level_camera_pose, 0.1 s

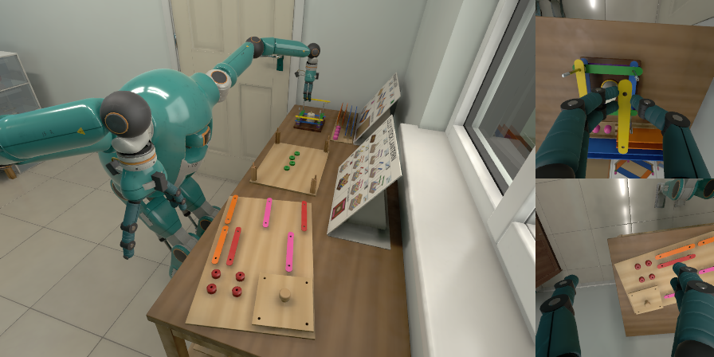R -215 415 426, 0 100 0, 38 0 93, 126, tips 0 -75 146, 12 74 147, -12 74 147. L 233 526 1531, 1 100 -1, 31 1 95, 13, tips 0 16 145, 12 -15 146, -12 -15 147. Base. Camera 666, 2 57 82, 100 -3 0
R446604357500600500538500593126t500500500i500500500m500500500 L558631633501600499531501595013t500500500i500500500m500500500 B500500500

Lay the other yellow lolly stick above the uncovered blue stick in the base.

L558631634501600499531501595000t500492497i500507498m500506497
